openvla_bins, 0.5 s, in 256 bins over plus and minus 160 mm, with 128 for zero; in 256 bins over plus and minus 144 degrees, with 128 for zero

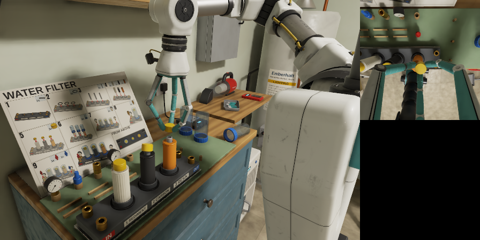R -29 17 632, -7 91 42, 93 -9 36, 22, tips 0 -16 199, 16 10 199, -15 9 199. Base. Camera 433, 2 -93 -38

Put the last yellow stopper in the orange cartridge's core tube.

128 129 127 128 128 128 11 128 128 128 128 128 128 128 128 128 128 128 128
